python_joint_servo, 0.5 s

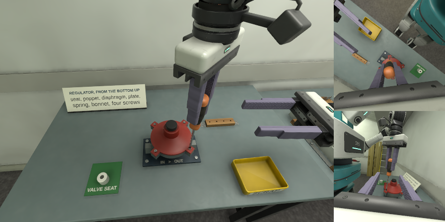R joints 5 66 -5 105 155 -74 96, 374 -201 240, 0 100 0, 100 0 0, 70. L joints 126 0 -101 84 -53 84 -52, 377 -69 248, 0 0 -100, -76 65 0, 29. Torso joints 369. Base. Head 0 46. Camera 150 0 489, 70 0 -72, 0 -100 0
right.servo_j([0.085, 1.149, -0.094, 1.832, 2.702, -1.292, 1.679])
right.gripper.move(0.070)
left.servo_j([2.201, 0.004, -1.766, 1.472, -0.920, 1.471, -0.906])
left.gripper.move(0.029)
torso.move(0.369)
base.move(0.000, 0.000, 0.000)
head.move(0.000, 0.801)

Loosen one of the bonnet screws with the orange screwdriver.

right.servo_j([0.089, 1.149, -0.095, 1.831, 2.703, -1.292, 1.681])
left.servo_j([2.367, -0.044, -1.964, 1.481, -0.711, 1.338, 0.141])
left.gripper.move(0.000)
torso.move(0.368)
head.move(-0.003, 0.800)
